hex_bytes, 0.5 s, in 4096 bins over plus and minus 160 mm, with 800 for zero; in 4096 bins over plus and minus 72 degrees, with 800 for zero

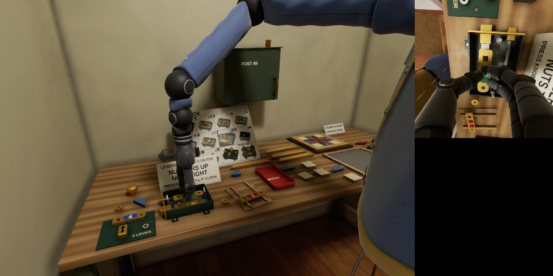R -88 412 618, 1 100 -5, -28 5 96, 6, tips 0 -11 176, 15 17 177, -15 17 177. Base. Camera 484, -2 34 94, 100 5 0

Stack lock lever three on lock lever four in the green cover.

C207F359F800800800FFF800800800800800800800800800800800800
